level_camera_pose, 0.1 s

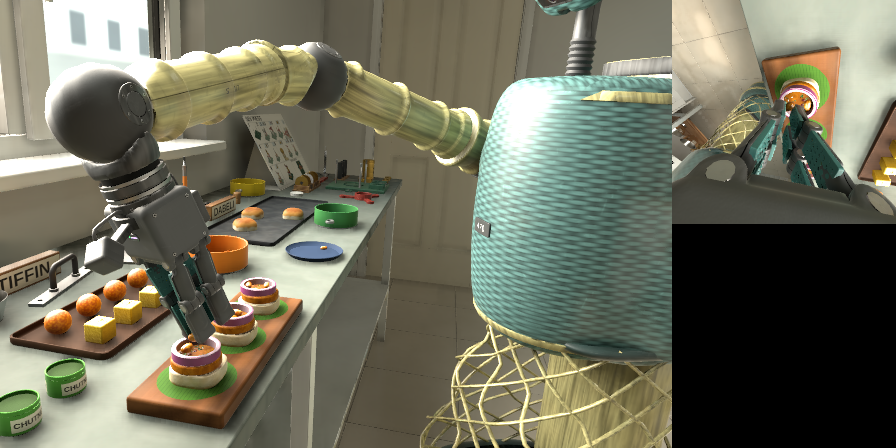R -133 234 494, 33 92 20, -77 14 62, 9. Camera 331, 1 24 97, 100 -5 0
R467558374533592520423514562009

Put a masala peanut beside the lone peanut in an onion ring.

R467559374533592520423514562006
